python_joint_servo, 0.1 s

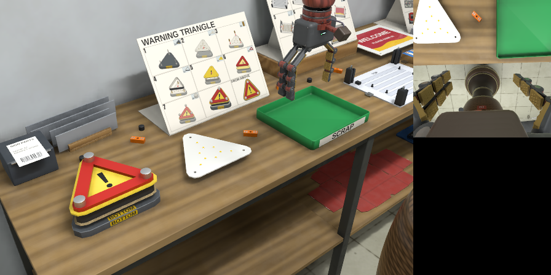R joints 2 4 25 105 0 46 -2, 519 -15 225, 0 0 -100, 0 -100 0, 132. Torso joints 228. Base. Camera -90 748 709, 67 -50 -55, -60 -80 -1
arm.servo_j([0.034, 0.062, 0.435, 1.834, 0.000, 0.808, -0.034])
arm.gripper.move(0.132)
torso.move(0.228)
base.move(0.000, 0.000, 0.000)

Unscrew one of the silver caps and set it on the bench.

arm.servo_j([0.033, 0.064, 0.435, 1.832, -0.001, 0.808, -0.032])
